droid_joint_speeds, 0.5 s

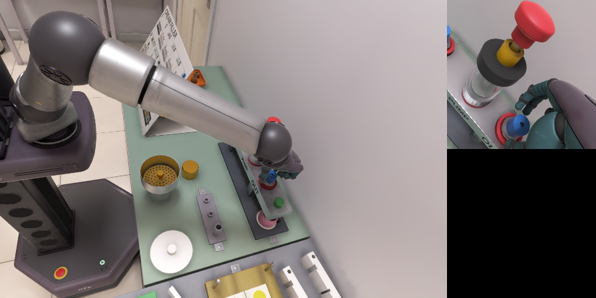R joints 56 44 33 70 9 48 -58, 604 -289 942, 0 0 -100, 95 30 0, 44, tips 15 17 125, 24 76 125, 7 76 125, -10 40 66, -22 39 60. Torso joints 585. Base. Camera 258 -582 1476, 34 56 -75, 93 -31 19

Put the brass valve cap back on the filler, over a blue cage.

[0.16, -0.15, 0.09, 0.02, 0.06, 0.24, -0.13, 0.29, 0.000, -0.024, 0.000, 0.000, 0.023, 0.000, 0.000, 0.024, 0.000, 0.000, 0.000, 0.000, 0.000, 0.000, 0.000, 0.000, 0.000, 0.000, 0.000]
